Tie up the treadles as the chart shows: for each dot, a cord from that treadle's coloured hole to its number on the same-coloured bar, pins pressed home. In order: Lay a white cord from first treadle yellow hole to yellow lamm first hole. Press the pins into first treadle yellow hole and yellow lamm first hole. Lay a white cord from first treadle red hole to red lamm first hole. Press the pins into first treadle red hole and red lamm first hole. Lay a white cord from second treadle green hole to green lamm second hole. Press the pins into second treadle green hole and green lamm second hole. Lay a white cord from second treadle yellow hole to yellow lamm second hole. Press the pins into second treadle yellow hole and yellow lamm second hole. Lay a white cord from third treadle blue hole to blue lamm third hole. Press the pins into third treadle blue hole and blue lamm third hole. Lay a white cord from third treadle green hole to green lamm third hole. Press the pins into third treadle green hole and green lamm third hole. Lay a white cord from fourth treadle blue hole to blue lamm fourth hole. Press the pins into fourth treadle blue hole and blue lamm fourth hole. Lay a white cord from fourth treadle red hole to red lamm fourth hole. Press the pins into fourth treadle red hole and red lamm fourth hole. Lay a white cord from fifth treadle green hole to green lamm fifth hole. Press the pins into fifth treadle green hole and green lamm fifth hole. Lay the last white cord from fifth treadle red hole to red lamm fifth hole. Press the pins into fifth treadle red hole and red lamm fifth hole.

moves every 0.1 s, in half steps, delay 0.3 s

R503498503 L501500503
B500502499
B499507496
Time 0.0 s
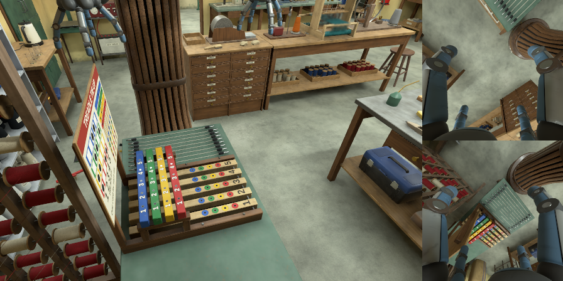C539 R392565475500600500595500530195t500390679i609500679m500609679r391500679e293511503 L560577570500600500405500470195t500610679i610500679m500390679r390500679e478515510

R502498505 B497514492
B496522488
B496529484
L508502507 B495536480
B493542477
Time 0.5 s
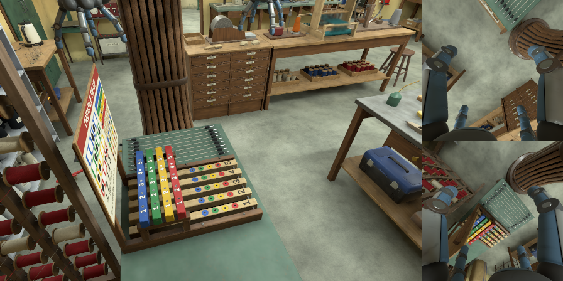C539 R393566478500600501596500529195t500390679i609500679m500609679r391500679e294511506 L563577569500600500404500471195t500610679i610500679m500390679r390500679e479515511

B493547473
B493552470
B492557468
B491561466
B491564464
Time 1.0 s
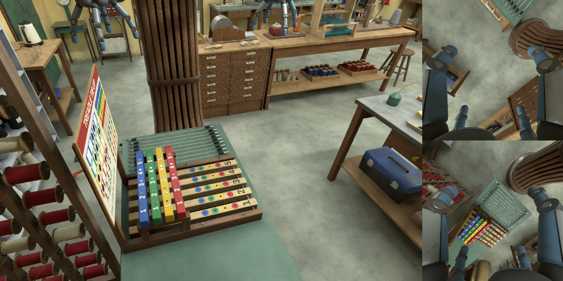C539 R402565490500600500598500520195t500390679i609500679m500609679r391500679e305511525 L579577567500600500402500480195t500610679i610500679m500390679r390500679e490515515

B491566463
B491568462
B491570461
B490570460
B490569461
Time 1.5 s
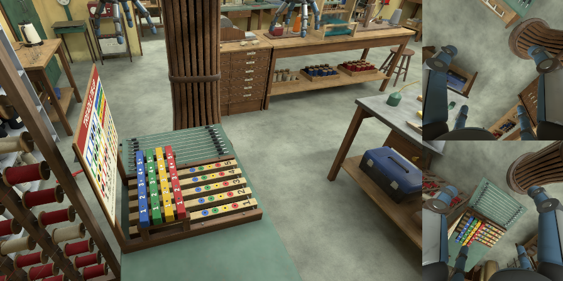C539 R416565508500600500600500506195t500390679i609500679m500609679r391500679e325511555 L603577560500600500400500494195t500610679i610500679m500390679r390500679e506515520

B491567462
R502498502 B491565463
B491563465
B491560467
B492555469
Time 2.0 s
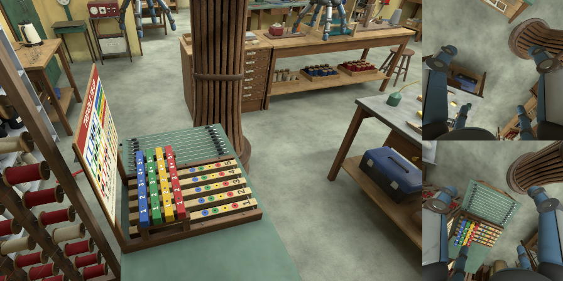C539 R435565525500600500600500491195t500390679i609500679m500609679r391500679e351511586 L627577548500600500400500509195t500610679i610500679m500390679r390500679e525515523

B493550471
B494545474
B494540478
L498498502 B495533482
B496526485
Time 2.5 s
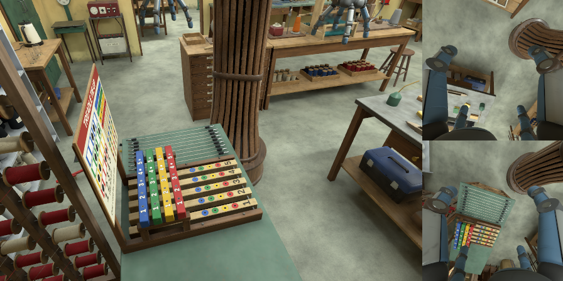C539 R452565536500600500598500479195t500390679i609500679m500609679r391500679e377511607 L646577535500600500402500521195t500610679i610500679m500390679r390500679e542515524

B497519489
B498512493
B499506497
B501504497
B505507495
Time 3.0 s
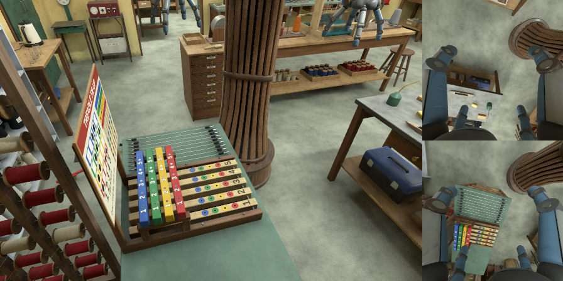C539 R461565541500600500596500474195t500390679i609500679m500609679r391500679e392511617 L654577528500600500404500527195t500610679i610500679m500390679r390500679e551515523

B509513491
B513520487
B517526483
B521531480
B524536477
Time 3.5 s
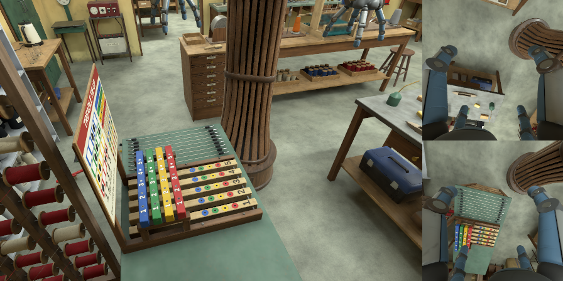C539 R461566540500600500596500471195t500390679i609500679m500609679r391500679e395511618 L654576523501600500404501529195t500610679i610500679m500390679r390500679e552515520

B527541474
B530544470
B533547468
B535551466
B537554465
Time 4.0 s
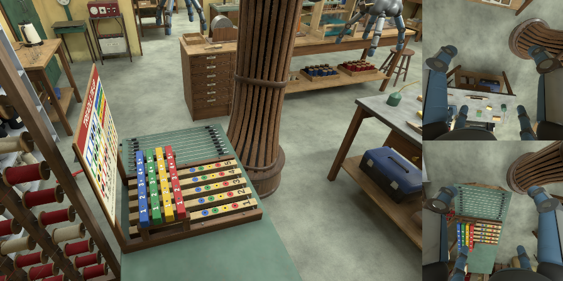C539 R468565530500600500593500463195t500390679i609500679m500609679r391500679e407511614 L658577497500600500407500537195t500610679i610500679m500390679r390500679e556515505

B538555463
B539557462
B540558462
B540558461
B540557461
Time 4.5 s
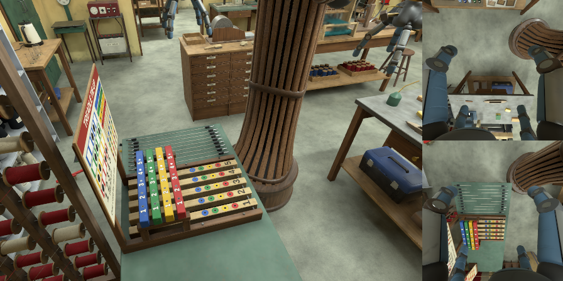C539 R475565516500600500587500450195t500390679i609500679m500609679r391500679e426511608 L659577456500600500413500550195t500610679i610500679m500390679r390500679e558515479

B539556462
B538555464
B536553465
B534550467
B532546469
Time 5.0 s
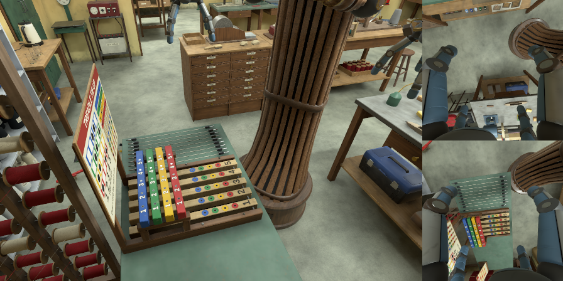C539 R480565500500600500579500438195t500390679i609500679m500609679r391500679e445511598 L653577413500600500421500562195t500610679i610500679m500390679r390500679e556515451

B529542472
B526538474
B523534477
B519529481
B515524485
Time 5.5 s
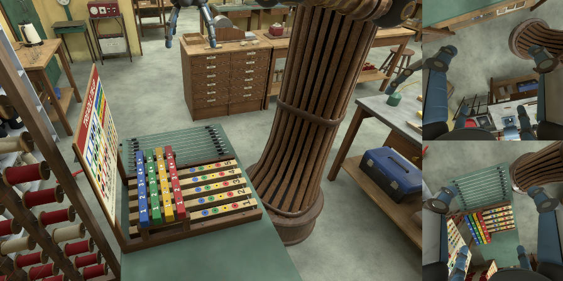C539 R482565486500600500571500429195t500390679i609500679m500609679r391500679e460511588 L644577379500600500429500571195t500610679i610500679m500390679r390500679e552515428

B512518488
B508512492
B504506496
hold
hold
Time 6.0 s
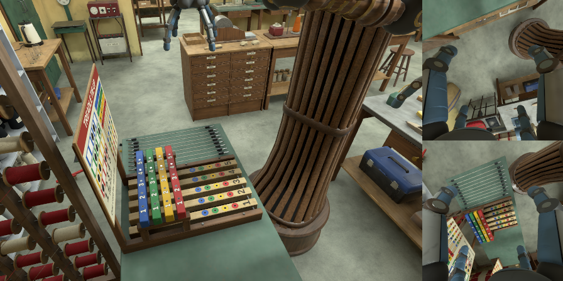C539 R483565479500600500566500425195t500390679i609500679m500609679r391500679e468511581 L637577362500600500434500575195t500610679i610500679m500390679r390500679e549515415

hold
hold
hold
hold
hold
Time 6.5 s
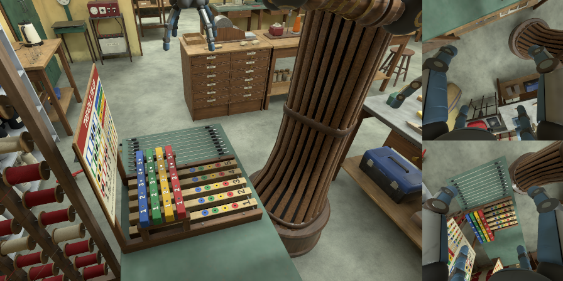C539 R482565479500600500566500425195t500390679i609500679m500609679r391500679e468511581 L636576362500600500434500575195t500610679i610500679m500390679r390500679e548515414

hold
hold
hold
Li507500497r493500497
Li519500491r481500491
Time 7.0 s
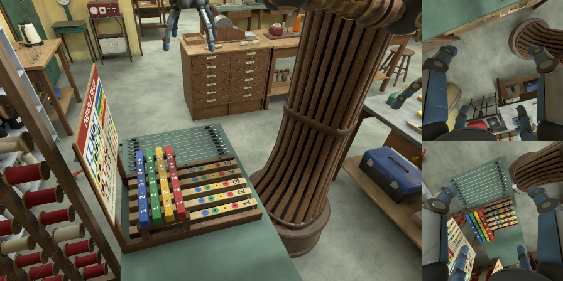C539 R482565478500600500566500425195t500390679i609500679m500609679r391500679e468511580 L636577362500600500434500575195t500610679i610500679m500390679r390500679e548515414

Li526500487r474500487
Li523500487r477500487
Li516500489r484500489
Li512500490r488500490
Li508500493r492500493
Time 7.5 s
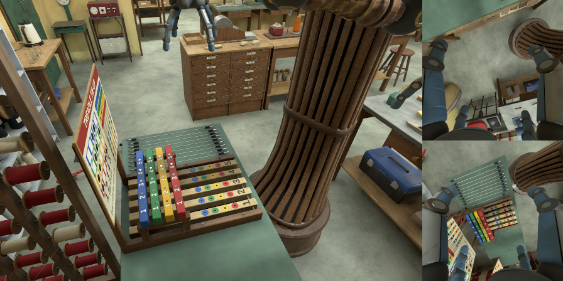C539 R482565479500600500566500425195t500390679i609500679m500609679r391500679e468511580 L636577362500600500434500575195t500610679i631500669m500390679r369500669e548515414

hold
Ri501500500r499500500
Ri507500497r493500497
Ri517500492r483500492
Ri526500486r474500486
Ri529500482r471500482
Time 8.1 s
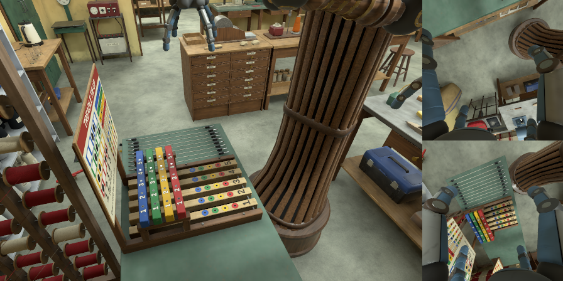C539 R482565479500600500566500425195t500390679i610500679m500609679r390500679e468511580 L636577362500600500434500575195t500610679i646500658m500390679r354500658e548515414

hold
Ri511500491r489500491
Ri505500496r495500496
Ri502500498r498500498
Rt500503500m500497500 L502500496t500496500m500504500
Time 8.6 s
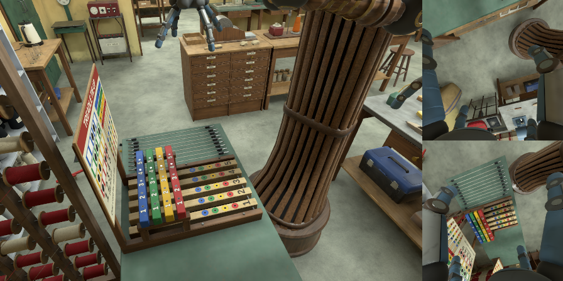C539 R482565479500600500566500425195t500390679i641500661m500609679r359500661e468511580 L636577362500600500434500575195t500610679i646500657m500390679r354500657e548515414

R499502499501504499500t500509500m500491500 L492498488500504497500t500491500m500509500
R492508497502508496500t500512500m500488500 L478494477496508493500t500488500m500512500
R484516498502514493500t500511500m500489500 L452490458493514487500t500490500m500511500
R476522501503518492500t500507500m500489500 L425484444489518483500t500493500m500511500e470546570
R469526502504522490500t500505500m500489500 L405480435482522478500t500495500m500511500e470558584
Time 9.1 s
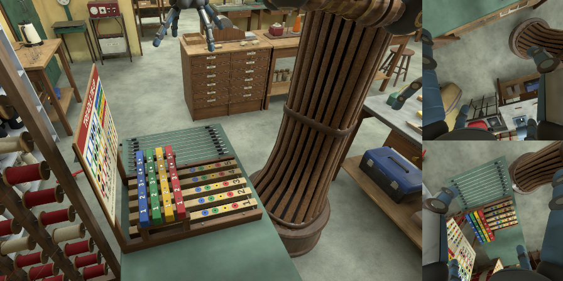C539 R482566479501600501565500424192t500394679i645500658m500606679r355500658e468511580 L635577360501600500435501576191t500605679i646500657m500395679r354500657e547516415

R466530502504526490500t500505500m500489500 L396478431478522477500t500495500m500511500e474566583
R467532503504526490500t500506500m500489500 L390478431472522480500t500494500m500511500e480570580
R469532502504526493500t500507500m500489500 L389480432466520482500t500493500m500511500e485572577
R472534502506526494500t500508500m500489500e496512496 L390480436464520485500t500492500m500512500e491572575
R473534504504524496500t500508500m500489500e494518494 L388478441459520489500t500492500m500512500e494572566
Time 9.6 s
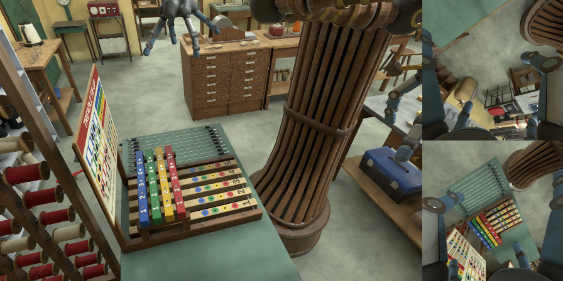C539 R474573479510599503549498413160t500408679i646500657m500587679r354500657e467516580 L614572344518597486451521585160t500592679i646500657m500412679r354500657e540529433

R472534505506524497500t500508500m500489500e496522496 L385478443456520495500t500492500m500512500e503576564
R470534506506524497500t500508500m500488500e494518494 L382478449453520500500t500492500m500512500e506578558
R472536505506522500500t500508500m500488500 L382480452450520503500t500492500m500512500e511582555
R473538506504522502500t500508500m500488500 L382478455449522507500t500492500m500512500e516584548
R474540508506524503500t500509500m500488500 L381478459447524511500t500491500m500512500e522590540
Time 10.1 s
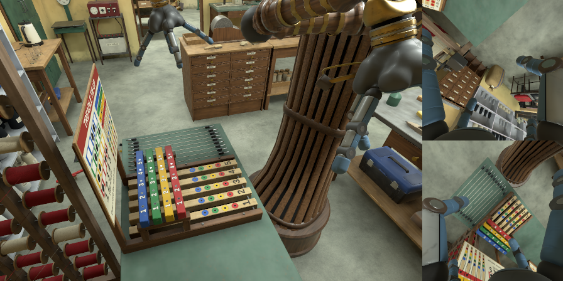C539 R465583480518598505526500403132t500419679i646500657m500571679r354500657e466520580 L581566326525583451471555578131t500581679i646500657m500429679r354500657e538548452

R473540509507524504500t500511500m500487500 L381478465447526514500t500489500m500512500e526592533
R472542508507524504500t500512500m500487498 L380478470447528517500t500488500m500513498
R472544508506526506500t500512500m500487493 L379478474444530520500t500488500m500513493
R471546511506526506500t500513500m500488489 L376478483443534521500t500487500m500512489
R473548512507526507500t500513499m500489486 L379480491443536521500t500487500m500511486e554612493
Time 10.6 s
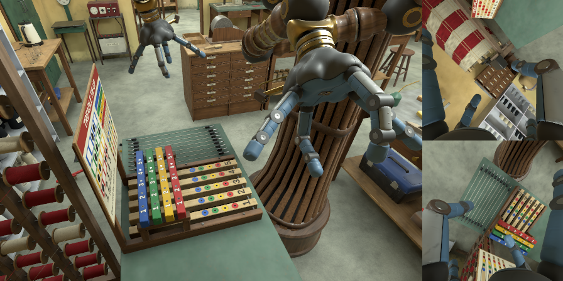C539 R456594482519598506504506400101t500433679i646500657m500554679r354500657e465524579 L546559313507553416479584551100t500567679i646500657m500447679r354500657e543570464

R470550512505528509500t500513495m500489490 L384484506444538520500t500487495m500511490e560608482
R471550513505528509500t500513490m500489495 L392486517444538517500t500487489m500511494e572616462
R474548514505526509500t500511488m500489498 L402496533447538514500t500489487m500511499e579614455
R474548511505526509500t500511488m500488499 L410506544452540510500t500489489m500512500e583606445
R474548511505528509500t500511493m500489499 L421512559456540509500t500490494m500511500e592600437
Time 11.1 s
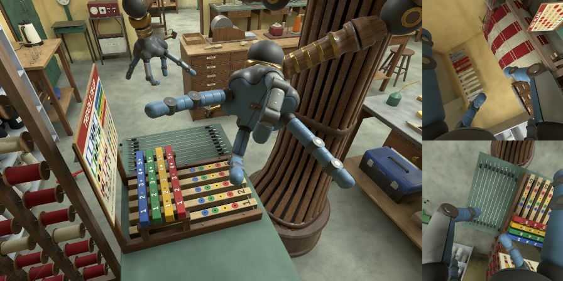C539 R447608485516598508477511403061t500453678i646500657m500534665r354500657e465529579 L509552309474505404472595512061t500547678i646500657m500466664r354500657e555598465

R474546511504528510500m500495500 L432522573462538506500t500492497m500506499e599596430
R477542514503526509500t500506499m500496500 L440528582469536505500t500494499m500504499e602586425
R480540514503524509500t500504500 L450534586476534504500t500496499e598570426
R481536512503524509500t500504500 L458536589482532501500t500496500e591556430
R481536509501522507500t500506500 L462538591484530498500t500494500e581544437
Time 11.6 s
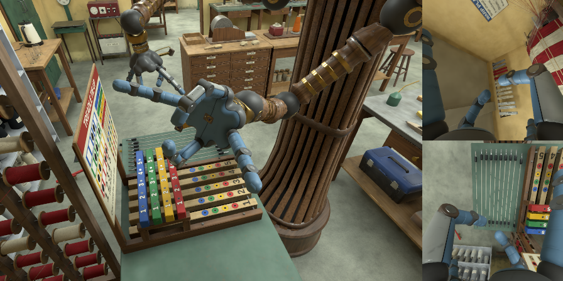C539 R438622488511599510451514414028t500471663i646500657m500519663r354500657e464534579 L482553324445465425462591485028t500529664i646500657m500482663r354500657e576624454

R483534508501522504500t500505500 L467540593487530498500e572534445
R484534510501522504500t500505500 L469540595493530498500t500495500
R484534510501522507500t500501499m500498499 L471544600496530496500t500499499m500501499
R483534511501524507500t500503497i497500503m500493496r503500503e497516494 L472546607496530496500t500496497i496500503m500507496r504500503e532510464
R483536511500526506500t500501499i500500501m500498498r500500501e499518493 L475548613499530496500t500499499i500500501m500501499r500500501e551514460
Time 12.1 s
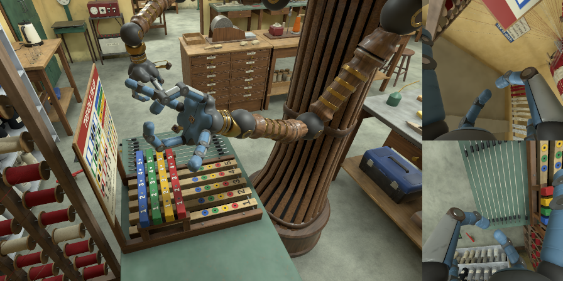C539 R432633491508599510432512427019t500479663i646500657m500517663r354500657e464539579 L468563350427455449457589483018t500521663i646500657m500483663r354500657e598638441

R483538511500526506500t500505498i496500504m500494496r504500504 L468558641502538493500t500495498i496500503m500506497r504500503e555514456
R483538511500526506500t500507497i492500506m500492494r508500506 L471570644503536489500t500493496i494500505m500509494r506500505e549514467
R483536511500528506500t500507496i490500508m500491494r510500508 L477562635505532487500t500501501i502500499m500498501r498500499
R484536512500528506500t500498502i505500496m500505503r495500496 L481554623505530487500t500502503m500494504
R484534512500526506500t500495505i512500489m500510507r488500489 L483554618505530485500
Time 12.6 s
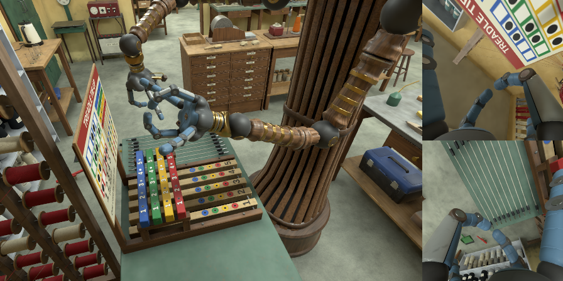C539 R426644494505599509416510446011t500483661i645500659m500513660r355500659e464545579 L459577378414458470458591494011t500517661i644500659m500487661r356500659e611643434

R484534510498526504500i513500489r487500489 L486558613503528480500
R484534510498528504500t500498502e500526492 L489560613503528477500
R486534511498528504500e500524492 L492562613502528476500
R486534511498528504500e500526492 L496562612499528473500
R486534511497528503500 L499566609495530469500
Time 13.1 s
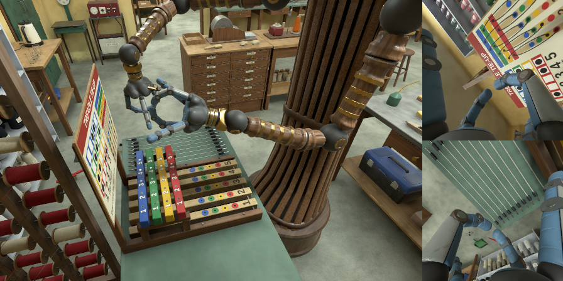C539 R420655497504600508405506470012t500484663i642500661m500515662r358500661e465552580 L453596414404473493472596509013t500517663i645500659m500484663r355500658e619646434

R486530511497528503500i502500498 L503568608494532467500
R488532511500528503500r498500498 L509572605490532466500
R487532510500528503500 L513576601485532464500
R487530510497528503500 L519576598482534464500
R488530511497528503500e503522494 L522578598480536464500
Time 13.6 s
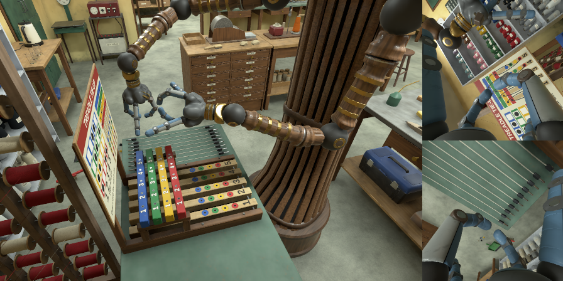C539 R415665500504600505400504498014t500483663i645500659m500517663r355500659e466559580 L451616446402499520502599512013t500517663i645500659m500484663r355500659e620646436

R488530511497528503500 L526580597477538464500
R487530510497528503500 L529582594474538464500
R487530512499528501500 L532582591470538462500
R488532511499530501500 L535584591467538462500
R488532511497530503500 L536584590466538464500
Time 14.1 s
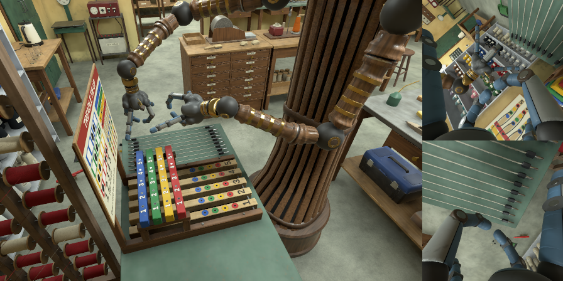C539 R411675503504600503403503525014t500483663i644500659m500517663r356500659e467565579 L456640475419535546534593489013t500517663i645500659m500484663r355500659e614644434

R488532511496532501500e504526490 L536584590461540465500
R490532512496532501500 L537584591457540466500
R490532512497532503500 L542584590456538468500
R488532514497532500500 L545580587453536471500
R490530512497532500500 L546572583453532473500
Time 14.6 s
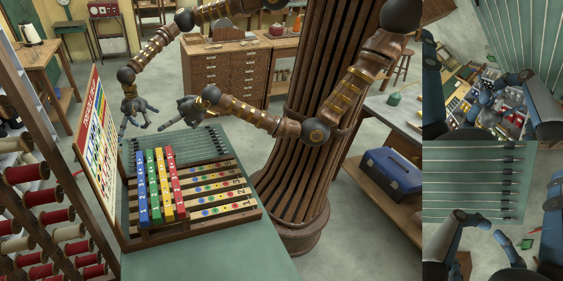C539 R407684506504600499415504553014t500483663i644500659m500517663r356500659e469573578 L466666501455573552550568447013t500517663i645500659m500484663r355500659e595634430

R491528511499530501500 L548564576454528478500
R491526511497528503500e503518489 L548556571455526482500
R493522510496524501500e503518489 L547546561461524488500
R494518508497522500500 L543538551466520491500
R498512504499516501500 L533526535475512494500
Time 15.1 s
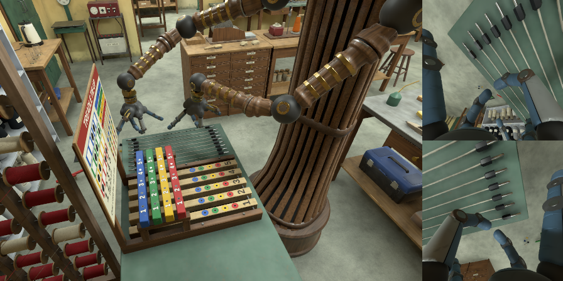C539 R403694509503600496435505576014t500483663i644500659m500517663r356500659e471580577 L479689524492597522540523411013t500517663i645500659m500484663r355500659e570618446

R500506503500508503500 L522512520484506498500
L514504506493504498500
R501498499500502500500 L507500502
hold
hold
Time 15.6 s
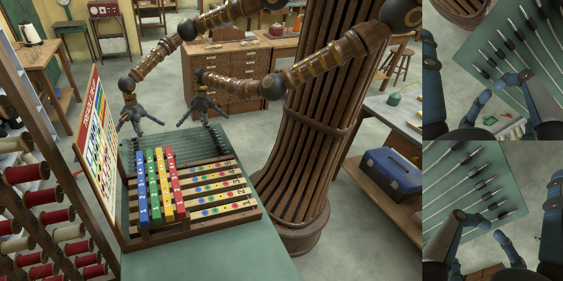C539 R401699512502600493450507586014t500483663i644500659m500517663r356500659e473583576 L489699535501600494526494404013t500517663i645500659m500484663r355500659e563608468

hold
hold
R506496500
R507494499 L506496497
hold
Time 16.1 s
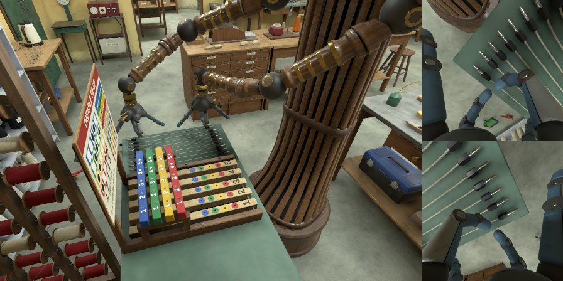C539 R400699511502600493450507587014t500483663i644500659m500517663r356500659e473583576 L489699535502600493525493403013t500517663i645500659m500484663r355500659e563608469

hold
hold
hold
hold
Le489484503
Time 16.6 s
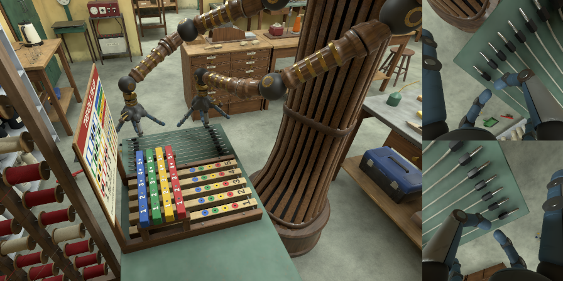C539 R401699511502600493450507587014t500483663i644500659m500517663r356500659e473583577 L489699535502600494525493403013t500517663i645500659m500484663r355500659e563608469

Le480474497
L503496500e477470497
Le480472500
Le480470500
Le480470502
Le482470504
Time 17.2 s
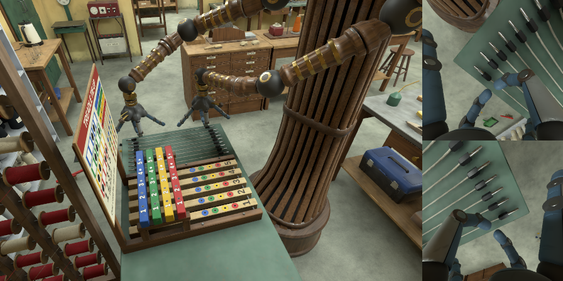C539 R401699511502600493450507587014t500483663i644500659m500517663r356500659e473583577 L489699535502600493525493403013t500517663i645500659m500484663r355500659e560605467

Le484474504
L503496497
hold
hold
R503498500 L503500500
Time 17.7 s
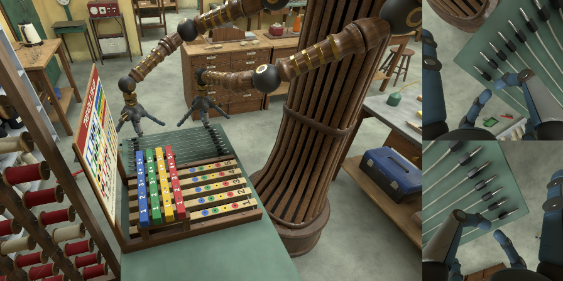C539 R401699511502600493450507587014t500483663i644500659m500517663r356500659e473583577 L489699535502600493525493404013t500517663i645500659m500484663r355500659e555598465

R501506501 L501510501500502500500
R501518501 L499520501500504500500
R499528501 L496528501500504500500
R496532501501498501500 L496532501499506501500
R499526501 L497528500
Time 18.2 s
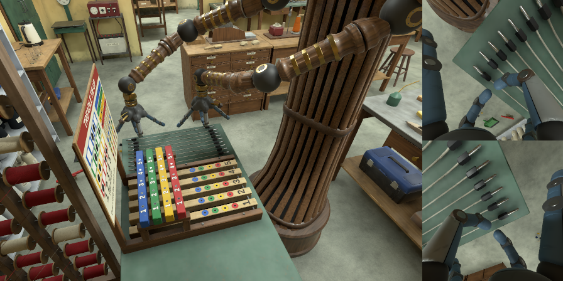C539 R401701512502600493450507587014t500483663i644500659m500517663r356500659e473584576 L489701535502600494524493403013t500517663i645500659m500484663r355500659e555598466

R503518500 L500520500501502501500
R501512501 L503512500
R503510500 L503510500
R503506500 L503508497
R504506499e499502484 L503508497m500498502
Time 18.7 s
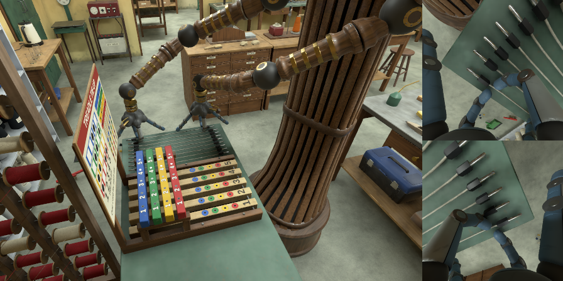C539 R400708512502600494450507586014t500483663i644500659m500517663r356500659e474588571 L487709536502600493521493402013t500517663i645500659m500484662r355500659e557599473

Lm500497503
L504508496t500501501m500496504
Rm500503503
Lm499495505
Rm500503504 Lt500501502
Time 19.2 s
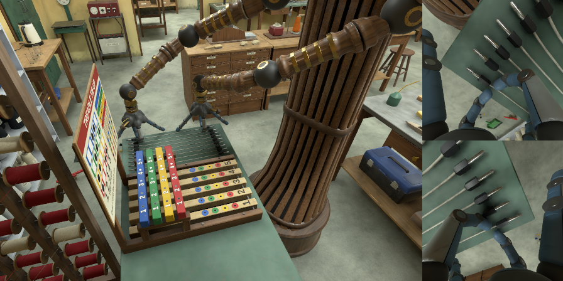C539 R399709512501600494450506586012t500483662i644500659m500515661r356500659e473589570 L487709536502600494521494402011t500516662i645500659m500486660r355500659e557599475

Rm500504504 L507508496t500502502m499494506
Rm500504505 L509508497m499493506
Lm499493507
Rm500505505 Lm500492507
Lt500502503m500492508
Rm500506506 Lm500491508
Rt500502501i502500498m500501504r498500498 Lt500499502m500496506
